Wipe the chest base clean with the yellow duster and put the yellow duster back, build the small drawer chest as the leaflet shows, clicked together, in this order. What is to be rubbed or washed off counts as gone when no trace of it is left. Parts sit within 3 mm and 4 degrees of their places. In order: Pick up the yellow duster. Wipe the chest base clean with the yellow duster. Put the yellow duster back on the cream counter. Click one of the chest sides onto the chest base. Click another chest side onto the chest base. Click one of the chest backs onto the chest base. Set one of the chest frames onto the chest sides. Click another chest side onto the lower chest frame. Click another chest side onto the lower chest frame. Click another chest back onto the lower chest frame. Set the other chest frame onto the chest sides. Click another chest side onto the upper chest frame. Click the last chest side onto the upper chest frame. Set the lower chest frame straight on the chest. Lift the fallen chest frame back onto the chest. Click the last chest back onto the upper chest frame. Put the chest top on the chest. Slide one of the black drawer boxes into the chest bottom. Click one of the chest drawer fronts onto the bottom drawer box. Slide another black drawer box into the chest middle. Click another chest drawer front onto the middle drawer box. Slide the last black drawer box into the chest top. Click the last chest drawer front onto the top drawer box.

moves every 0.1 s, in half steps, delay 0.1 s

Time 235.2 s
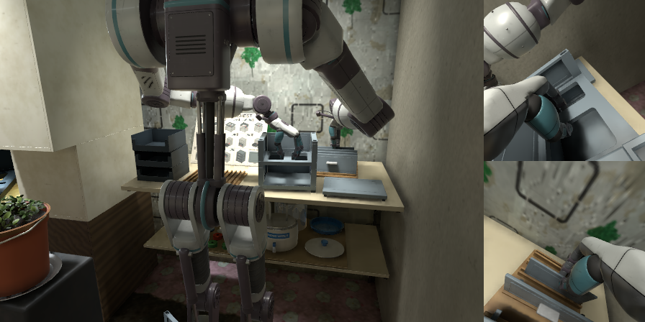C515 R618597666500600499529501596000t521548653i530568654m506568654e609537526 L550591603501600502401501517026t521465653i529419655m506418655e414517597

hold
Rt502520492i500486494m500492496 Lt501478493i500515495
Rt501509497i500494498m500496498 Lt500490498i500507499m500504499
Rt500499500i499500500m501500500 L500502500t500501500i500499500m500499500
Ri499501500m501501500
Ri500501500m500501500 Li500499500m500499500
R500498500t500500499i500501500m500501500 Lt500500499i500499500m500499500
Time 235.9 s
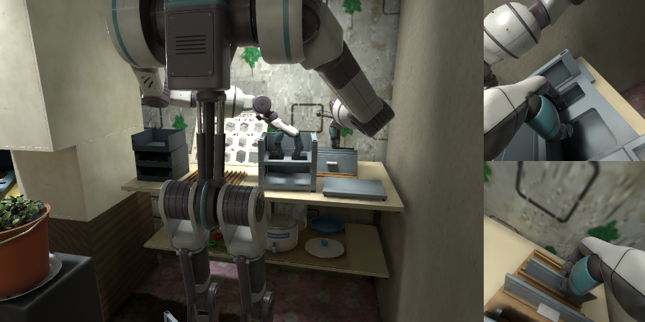C515 R618597666500600499529501596003t521546653i529569654m506569654e609537526 L550591603501600502401501517030t521467653i529417655m506417655e414517597

Rt500499500i500502500m500502500 Lt500501500i500498500m500498500
R500496500t500494500i500506500m500506500 L500496500t500505500i500494500m500494500
R500484500t500492500i500508500m500507500 L500486500t500508501i500493500m500493500
R500470500t500494500i500505500 L500472500t500506500
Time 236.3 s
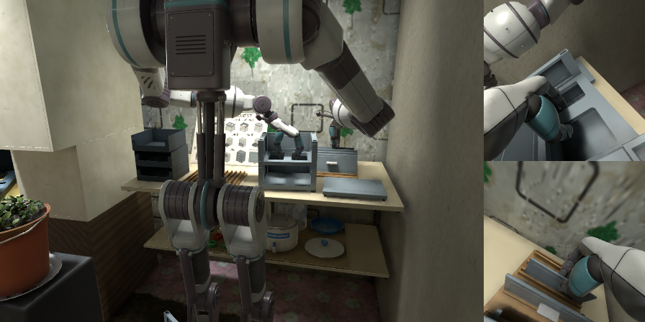C515 R618595666500600499529501596013t521541653i530575654m506575654e610537526 L550590603501600502401500517039t521471653i529412655m505412655e414517597

R500454500e516482500 L498450500i500498500
R500444500 L498432498
R500436500 L500420500
R500438500 L500420500e494458516
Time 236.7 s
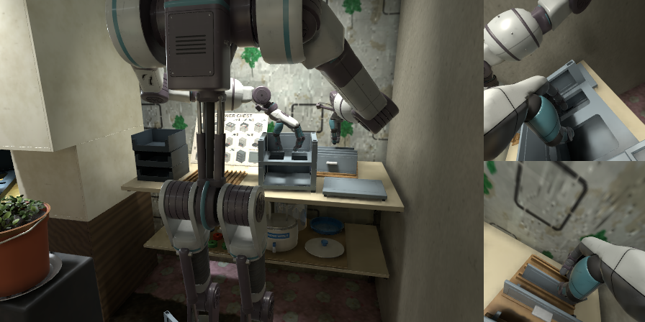C515 R618584666500600500529500596018t521539653i530577654m506577654e613533526 L550577603501600503401501517045t521474653i529410655m505409655e413511599

R500442498 L500418500e494456516
R500446500 L500416500e496458514
R500460500 L500428498e498464512
R500474500 L500444498
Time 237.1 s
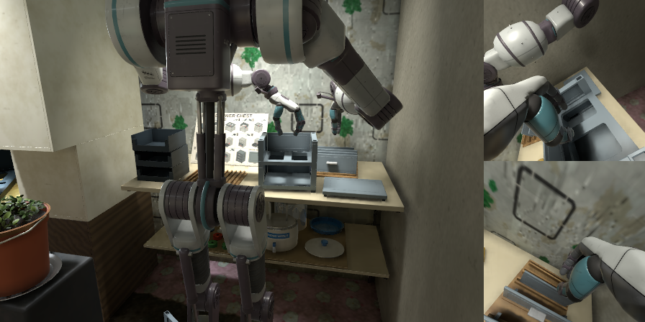C515 R618573666500600499529500596018t521539653i530577654m506577654e616530526 L550560603501600503401501517045t521474653i529410655m505409655e412502602

R500488500 L500460500
L500474500
L500486502
hold
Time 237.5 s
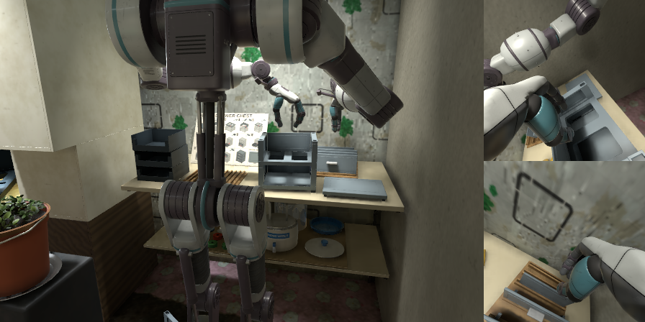C515 R618572665500600499529501596018t521539653i530577654m506577654e616530526 L550554603501600502401501517045t521474653i529410655m505409655e412500603

hold
L500500500
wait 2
Re492508500
R500500500e474526505
Re458540507
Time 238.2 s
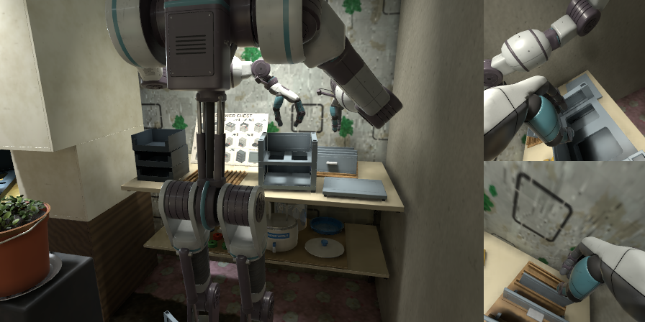C515 R618572665500600499529501596018t521539653i530577654m506577654e614532527 L550553603501600502401500517045t521474653i529410655m505409655e412499603

Re452544509
Re448540511
Re446538513
R500500500e444534515
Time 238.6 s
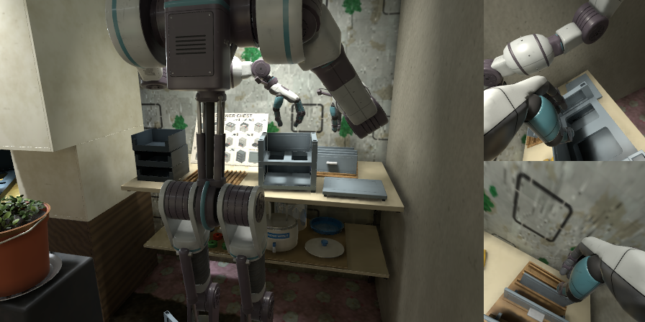C515 R618571666500600499529501596018t521539653i530577654m506577654e603540529 L550553603501600502401501517045t521474653i529410655m505409655e412499603

Re442532516
R500502500e440530518
R500500500e456520515
hold
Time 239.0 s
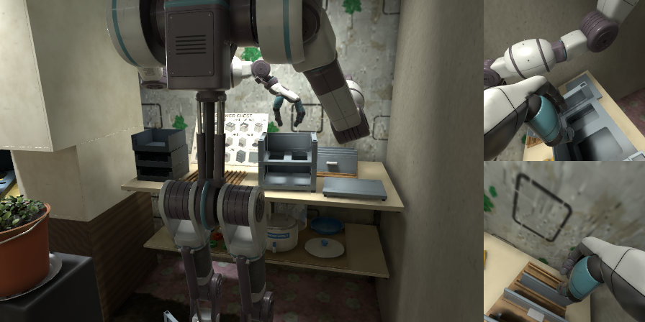C515 R618572666499600499529501596018t521539653i530577654m506577654e592546532 L550554603501600502401500517045t521474653i529410655m505409655e412500603

hold
R500500500500500500500
R500500500 B496499504
B485498513
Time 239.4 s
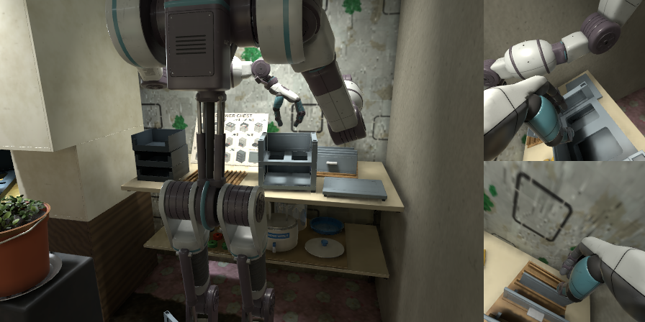C515 R618572666500600499529501596018t521539653i530577654m506577654e592546532 L550554603501600502401500517045t521474653i529410655m505409655e411499602

B470496525
B456493536
B446491544
B441489549
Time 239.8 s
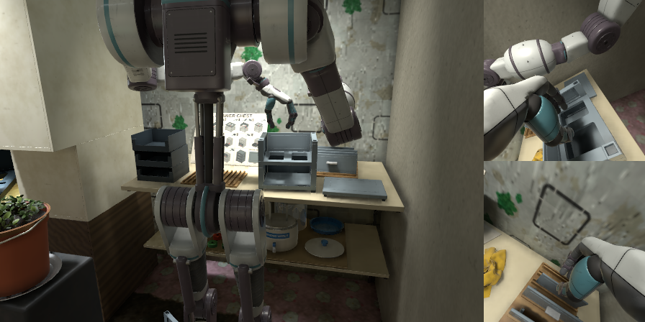C515 R597572661500600499519501598018t521539653i530577654m506577654e584546526 L536554592501600502400501507045t521474653i529410655m505409655e398499578

B441489549
B445490546
B452492540
B463494531
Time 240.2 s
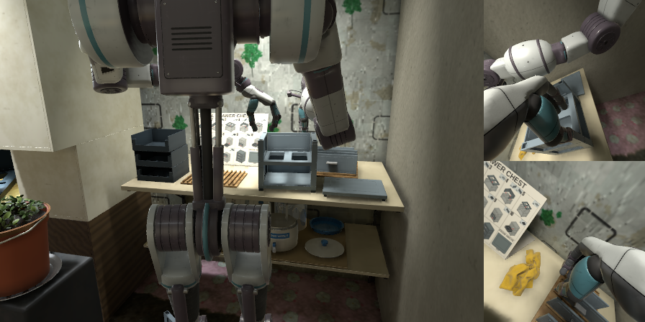C515 R570571650500600499506501600018t521539653i530577654m506577654e576546515 L519553573500600503400501494045t521475653i529410655m505409655e384500542

B478496520
hold
hold
hold
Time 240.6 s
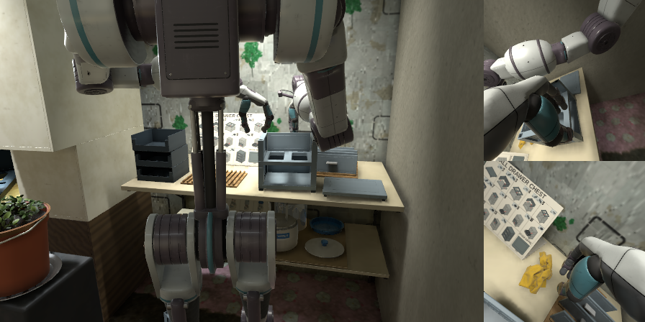C515 R564571647500600500503500600018t521539653i530577654m506577654e574546512 L515553569500600503401501490045t521475653i529410655m505409655e381499532

hold
hold
hold
hold
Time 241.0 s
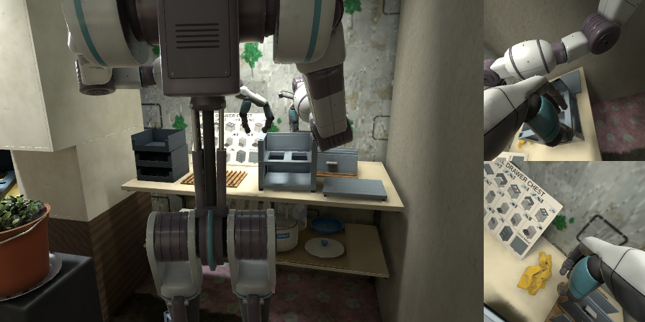C515 R564571648500600499503501600018t521539653i530577654m506577654e574546513 L515553569500600503400501490045t521475653i529410655m505409655e381499533

hold
hold
hold
R495470495502496500500 L488496497502500499500
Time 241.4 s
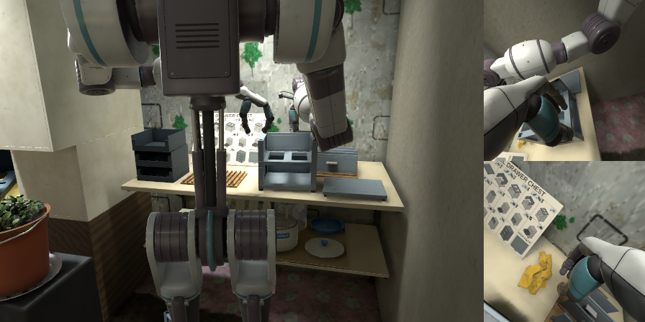C515 R564572648500600499503501600018t521539653i530577654m506577654e574546512 L515554570500600502400500490045t521475653i529410655m505409655e381500533

R491452485504492501500 L471504493503498497500
R486438472504486499500 L447526491502498492500
R481440460502480499500 L429550487500496490500
R477430453502476500500 L409566486499492487500
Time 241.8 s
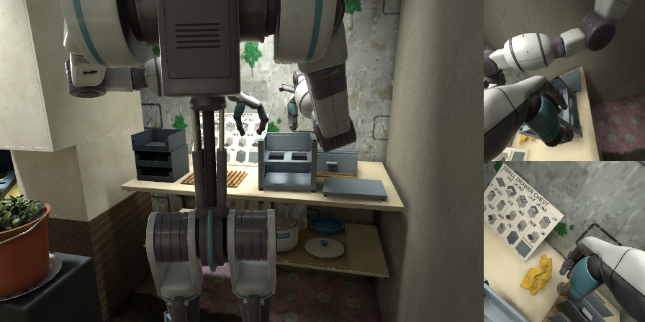C515 R561561643501600502493498600018t521539653i530577654m506577654e577547510 L505559568505600504401505488045t521475653i529410655m505409655e371503525

R476426449504476501500 L397568483501490488500e404526414
R478432441504474501500 L389574481501488488500e404520406
R479436433503474503500 L390574479501484488500e411518404
R482442430505474503500 L389576481501480488500e417516401
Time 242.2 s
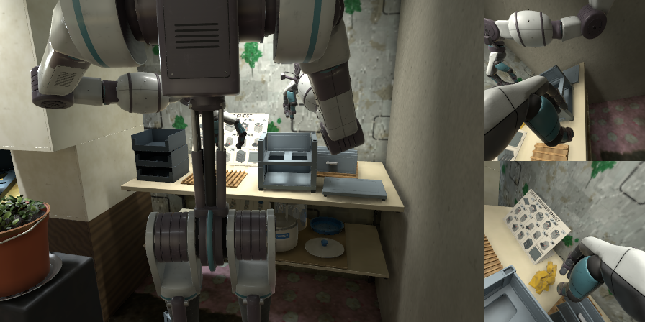C515 R556546631499600506475494597018t521539653i530577654m506577654e582548506 L483574564514599505403514480045t521475653i529410655m505409655e351508506

R484450424505474503500 L391574481500476490500e424508401
R485458420507472504500 L391572483502472492500
R486468414509474506500 L391572483502468492500
R492482409509476506500 L389574483501462494500
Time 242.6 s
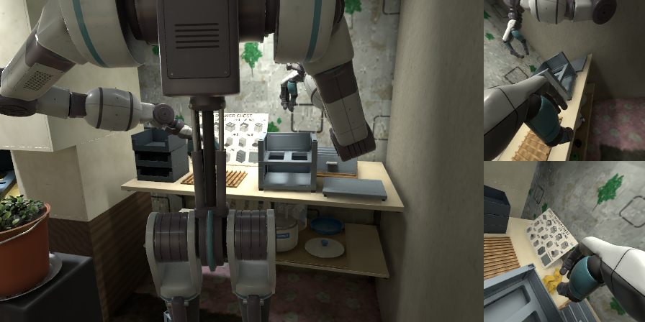C515 R552537614496599513458486590018t521539653i530577654m506577654e589553496 L460589561519598510410521461045t521475653i529410655m505409655e336510486

R492492407508476508500 L390570485503456495500
R496502417508480508500 L402560486503456497500e466510411
R500512426508484508500 L415554487500456498500e476514422
R500518432508486508500 L425548494500456500500e485526426
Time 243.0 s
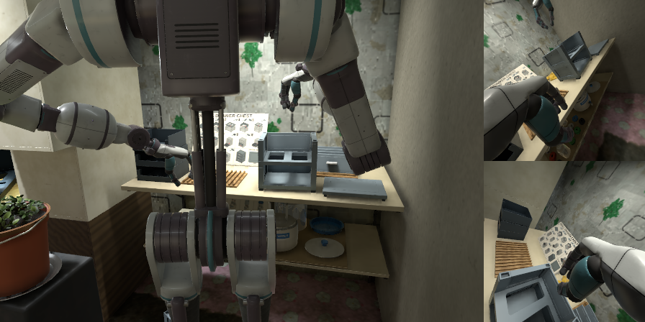C515 R551536597489597520446477581018t521539653i530577654m506577654e593560481 L439602558518597516427524436045t521475653i529410655m505409655e329511467

R502524435506488508500 L431546495500456502500e494536426
R502526435506488508500 L435540496500456502500e498536432
R505530431508488508500e499532413 L435536496500450502500e503534439
R507544423510488509500e493536397 L433540496499442504500e509544440
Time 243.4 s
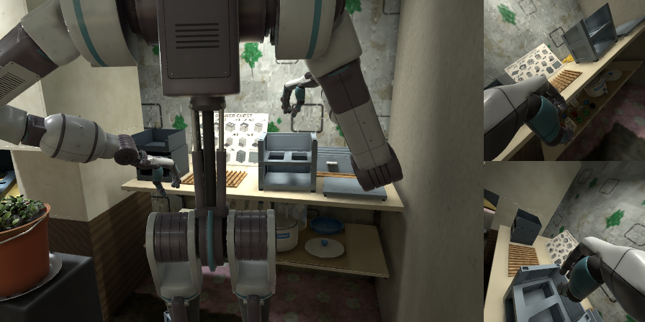C515 R551541583481595525441469574018t521539653i530577654m506577654e594566465 L424611557512597519452523415045t521475653i529410655m505409655e327517453

R508550419510490509500e491536387 L436536501497438503500
R509552422510492511500e488530384 L440532502497438503500
R511556424510492511500e481524384 L443530504495438503500e531564456
R510560426510492511500e477518383 L447528505493438502500
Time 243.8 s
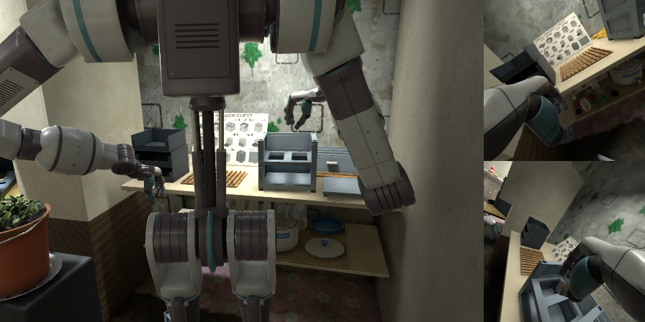C515 R552551567473591532439458567018t521539653i530577654m506577654e591573440 L411618556503598519492519402045t521475653i529410655m505409655e331527443

R510564428508492510500e472514388 L452526504493438502500
R511564431508494508500e467510393 L455520505493438502500
R512566433508494508500e464506396 L461518507492438500500
R514568435510496511500 L463516507490438500500
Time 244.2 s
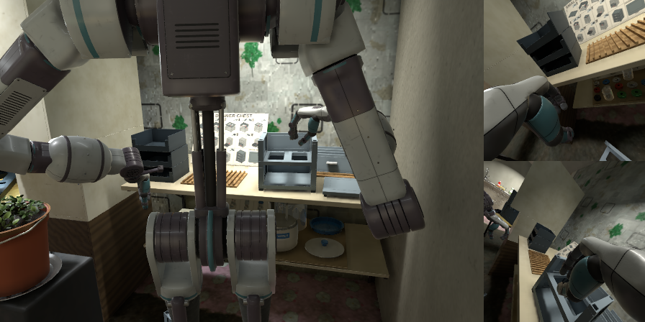C515 R554565552465586537439450561018t521539653i530577654m506577654e584576416 L400623557497599513535514407045t521475653i529410655m505409655e339538440

R514568435510496511500 L465516508490438498500
R514570435508496510500 L467514508490438498500
R513570437508496510500 L471510509491440496500e552552523
R513570439508498510500 L475508508491444496500
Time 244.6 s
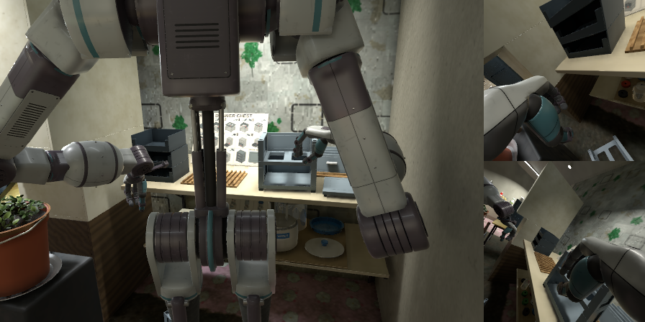C515 R557579539458580542442440556018t521539653i530577654m506577654e575575398 L393625558497600506571506430045t521475653i529410655m505409655e348549442

R511564447506498508500e454496445 L480506507493454496500
R511552457507498506500e476492457 L486504505495464497500
R508540469505498505500e505484464 L490502506497474497500
R505528479e517484471 L495502503498484500500
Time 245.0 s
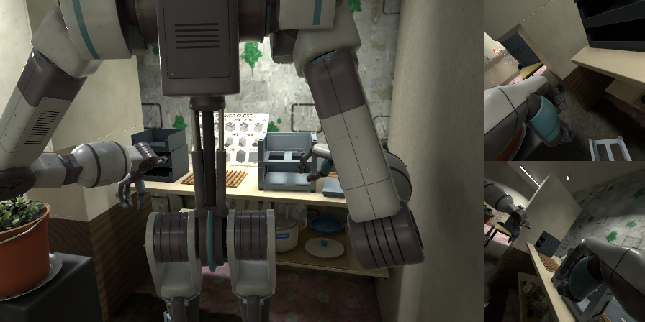C515 R559590529453576546445435552018t521539653i530577654m506577654e570573387 L390627558500600501588500452045t521475653i529410655m505409655e355555445

R503514488i500501500e516488485 L497498503500492500500
R501508496500500500500e510494494 L500502500498496501500
L500500502
hold
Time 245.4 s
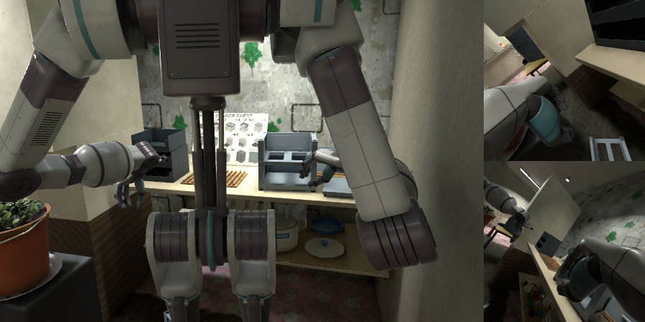C515 R559592528453575546445434552018t521538653i530577654m506577654e572571385 L389627559500600501590500455045t521475653i529410655m505409655e356556446

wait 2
R500498498
R501498496 L501498496
R500498494 L501496494
hold
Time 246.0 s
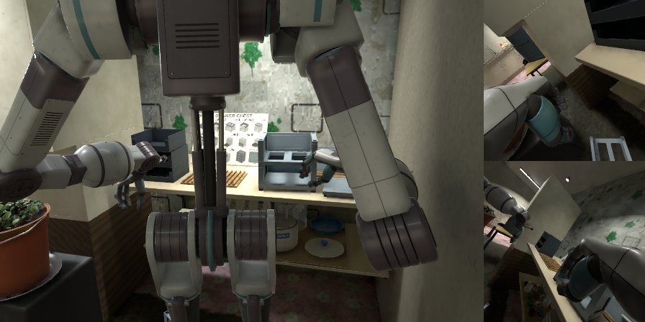C515 R559592527453575546445434552018t521538653i530578654m506577654e572571384 L389626558500600501589501455045t521475653i529410655m505409655e356556446

R500500498
hold
hold
hold
Le518518484
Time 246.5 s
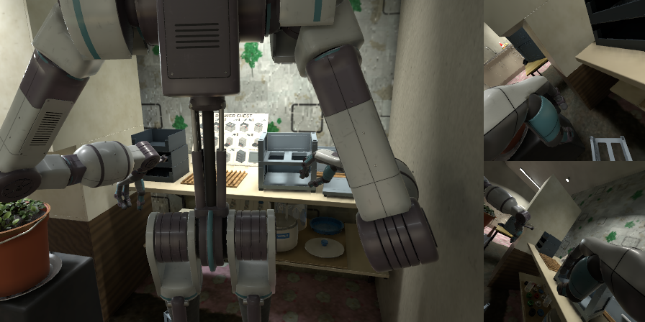C515 R559592527453575546445434552018t521538653i530578654m506577654e572571384 L389626558500600501589501455045t521475653i529410655m505409655e356556446

Le540538471
Le552546464
L500500500502500500500e556544466
Le560542467
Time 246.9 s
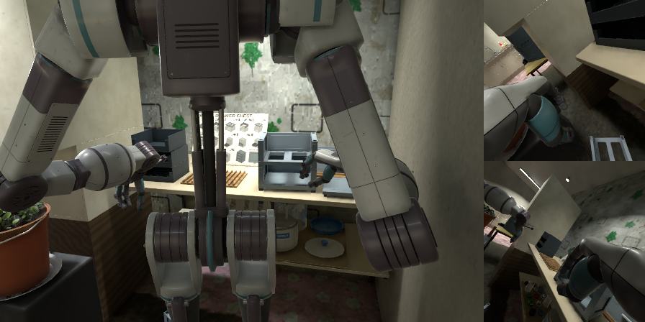C515 R559592527453575546445434552018t521538653i530578654m506577654e572571384 L390626558500600500589500455045t521475653i529410655m505409655e366564440

Le565542471
L500500500e568540474
Le570538476
L498500500e573536479
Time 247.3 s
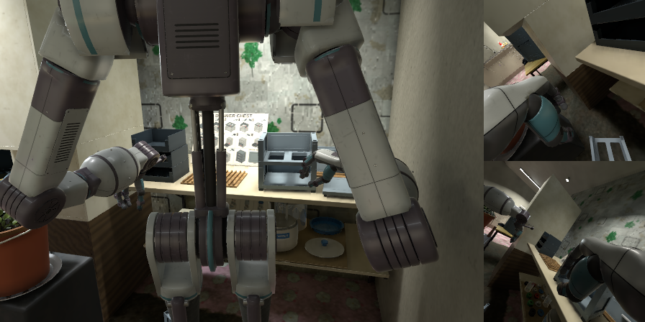C515 R559592527453575546445434552018t521538653i530578654m506577654e572571384 L389626558501600501589500455045t521475653i529410655m505409655e380573434

Le577536480
Le580532485
Le573526487
hold
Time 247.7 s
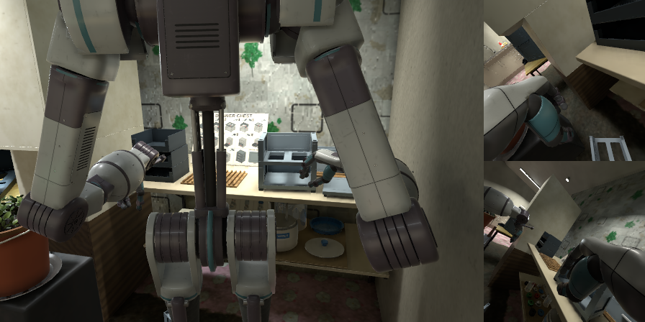C515 R559592527453575546445434552018t521538653i530578654m506577654e572571384 L389626558501600501589499455045t521475653i529410655m505409655e395579430

hold
R498500500
hold
L500500500
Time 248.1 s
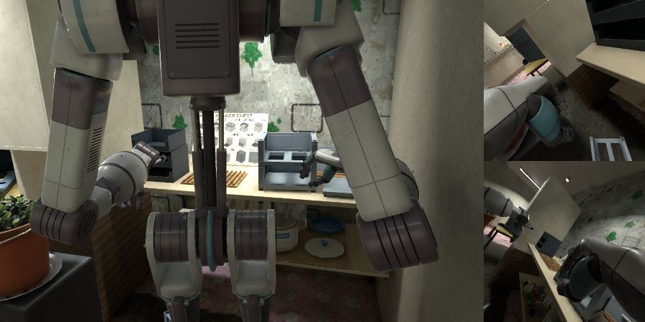C515 R559592527453575546445434552018t521538653i530578654m506577654e572571384 L389626558500600501589500455045t521475653i529410655m505409655e397580430

hold
R501508496498500500500 L501510496498500500500
R500520492496500501500e503500495 L500524490496500501500e508510494
R500530492e504502493 L499534485e506516491
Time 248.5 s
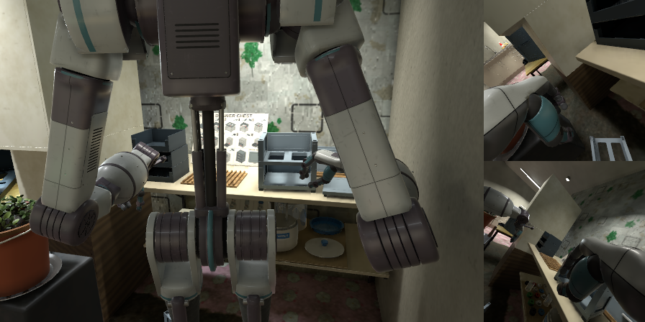C515 R559594526453576545445435553018t521538653i530578654m506577654e572571384 L389628557500600500589500455045t521475653i529410655m505409655e397580430

R500534494498500500500e505506495 L501538488498500500500e502522492
R500530498e504512499 L500530498500500500500e499526498
R500538498498500500500e502518499 L500540498e498534500
R500542500e502526500 L500544500e498540500
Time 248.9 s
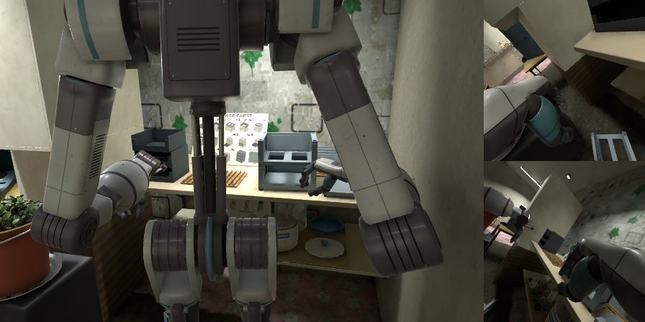C515 R559602524453577543445436554018t521538653i530578654m506577654e573573383 L390637555500600498589499455045t521475653i529410655m505409655e397586428

R500546502e502530500 L500546500e500544500
R500552500e500532500 L500550500e502546500
R500550500e498536501 L500548500e500546500
R500544502e498536500 L499542504e500546502
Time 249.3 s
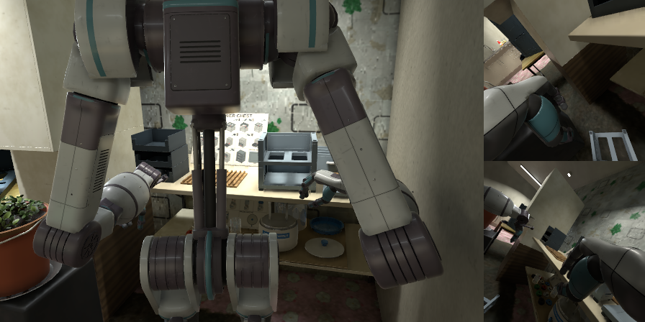C515 R559613524453577543445436554018t521538653i530578654m506577654e573580383 L390648555500600498589499455045t521475653i529410655m505409655e397595428

R500540502e500536500 L497540503e498546501
R500540500e502536499 L500538502e498546501
R500540500e502538500 L500540500e498546500
R500540502502500500500e500538500 L500540502e500546502
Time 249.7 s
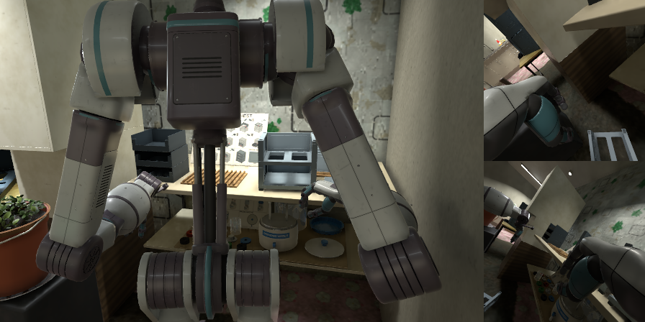C515 R559621524453577543445436554018t521538653i530578654m506577654e574587383 L389657555500600498589499455045t521475653i529410655m505409655e397605428

R500538502e500538500 L500538502e498544501
R500538502e500538500 L501538502e498544501
R501542502e500540502 L501542502e500544502
R501542502e500538500 L500542502e500544500
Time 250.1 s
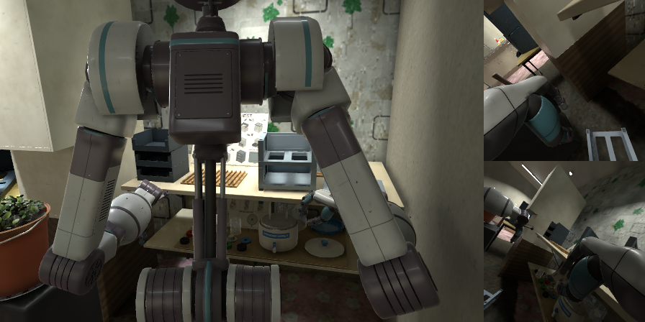C515 R559630525453577544445436553018t521538653i530578654m506577654e574595383 L389665555500600498589499455045t521475653i529410655m505409655e397614429

R500540502e500538500 L500540500e500542498
R500538500e500536500 L500536502e498540500
R500538500e500536500 L500538502e498540500
R500542500502500500500e500536500 L500542502502500500500e500540500
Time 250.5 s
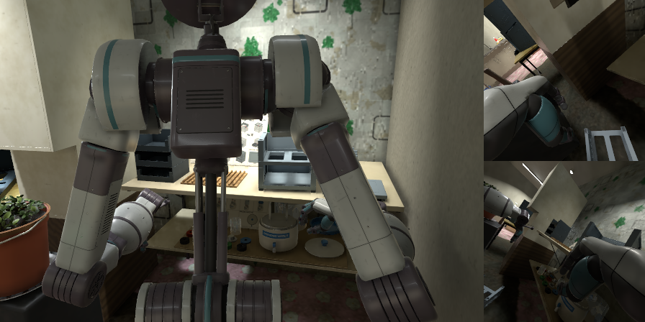C515 R559638525453577544445436553018t521538653i530578654m506577654e574603383 L389673556500600498589499455045t521475653i529410655m505409655e397623429

R500542502e498538501 L501542502e500540498
R500540502e498538501 L501540502e500540500
R500540502e500536502 L500538502e500540500
R500544500e500536502 L498544500e500538500
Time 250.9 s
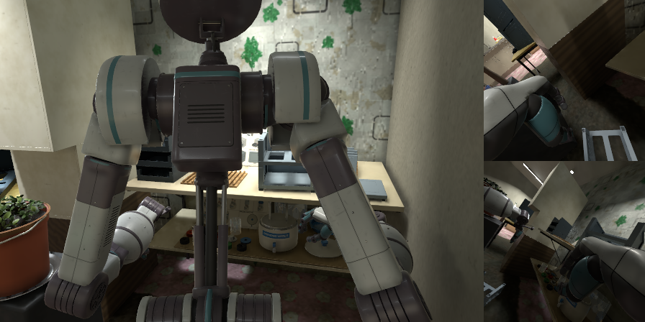C515 R559647525453576544445435553018t521538653i530578654m506577654e574611383 L389682556500600499589500455045t521475653i529410655m505409655e397632429

R500544500e498536501 L500542500e500538500
R500540500e498536501 L500542500e500538500
R500538502e500536502 L500538500e500538500
R500542502e498536501 L500542500e500538500
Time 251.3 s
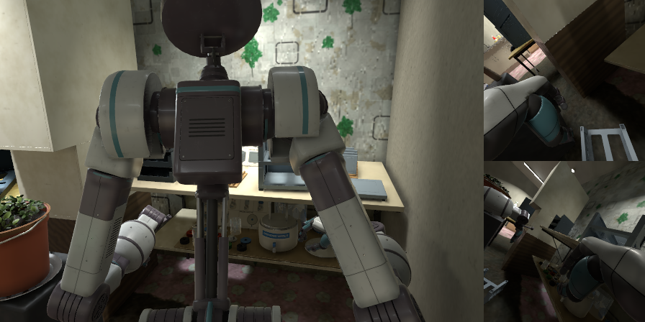C515 R559656525453576544445435553018t521538653i530578654m506577654e574619384 L389691556500600499589500455045t521475653i529410655m505409655e397639429

R500542500e498536501 L500542502e500538500
R500542500e498536501 L500542502e500538500
R500540500e498536501 L500540500e500538500
R500540500e498536501 L500540500e500538498
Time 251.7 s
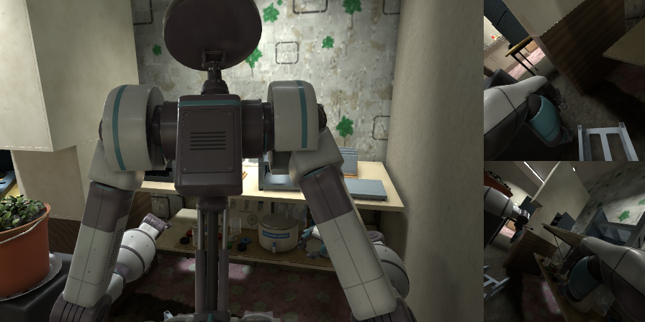C515 R559665526453576544445435553018t521538653i530578654m506577654e573626384 L389699556500600499589500455045t521475653i529410655m505409655e397648429

R500540500e498536501 L500540500e500538500
R500544502e498536501 L500544500e500538500
R500544502e498536501 L500542500e500538500
R500542500e498536501 L500542502e500540500
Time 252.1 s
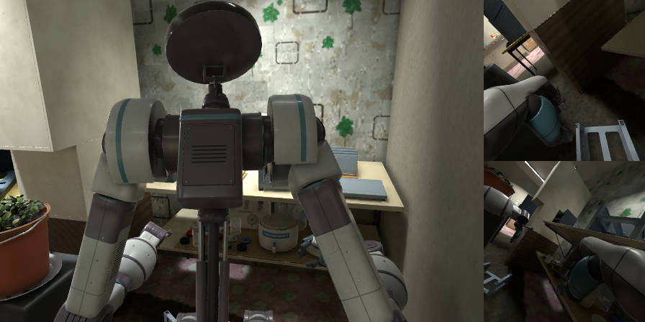C515 R559674526453576544445435553018t521538653i530578654m506577654e573634385 L389708556500600499589500455045t521475653i529410655m505409655e397656429

R500540500e496536501 L500540502e500540500
R500540500e496536501 L500540500e500540500
R500540500e498536501 L500538500e498540500
R500542500e498538501 L500542500e498542500
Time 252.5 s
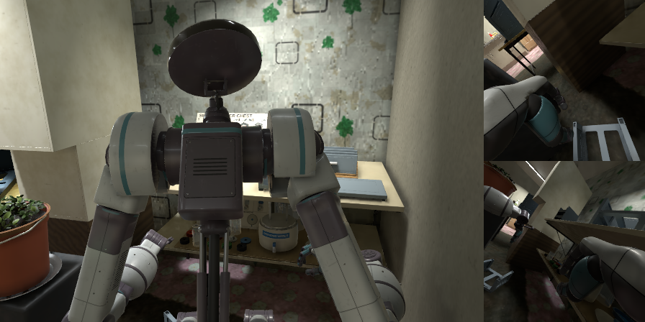C515 R559682526453576544445435553018t521538653i530578654m506577654e572642385 L389717557500600499589500455045t521475653i529410655m505409655e397664429

R500540502e498538501 L500540502e498542500
R501534502e498536501 L500534502e498542501
R502526500e498532500 L500524502e496538501
R500518500502500500500e496524499 L500518500502500500500e496528499
